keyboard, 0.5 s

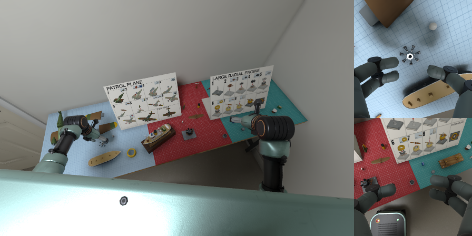R 296 545 318, 10 80 60, 99 -8 -6, 48, tips 0 -34 129, 12 32 130, -12 31 131. L -461 806 316, -1 100 3, 97 1 -24, 41, tips 0 30 130, 12 -28 131, -12 -28 130. Base. Camera 863, 0 86 51, 100 0 0

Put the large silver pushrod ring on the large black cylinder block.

R> x1 L> a4 f37 k1 e3 l1 x1
